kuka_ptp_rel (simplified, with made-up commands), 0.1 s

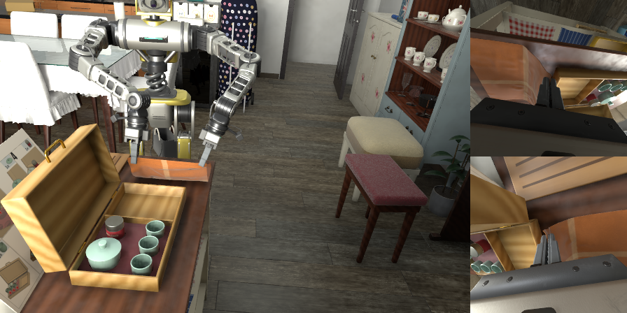R joints 84 4 -106 60 -103 70 -21, 563 -26 104, 23 -10 -97, -96 12 -25, 2. L joints 79 38 -96 63 -76 56 -80, 593 210 115, 20 -35 -91, 96 -12 25, 2. Torso joints 478. Base. Camera 1645 204 726, -87 10 -48, 8 100 6

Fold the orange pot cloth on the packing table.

R: PTP_REL {A1 0.18, A2 0.79, A3 -0.52, A4 3.70, A5 -1.27, A6 0.06, A7 3.11}
R: GRIP(0.0)
L: PTP_REL {A1 -0.01, A2 2.74, A3 -0.84, A4 4.79, A5 -2.13, A6 -1.64, A7 2.73}
L: GRIP(0.0)
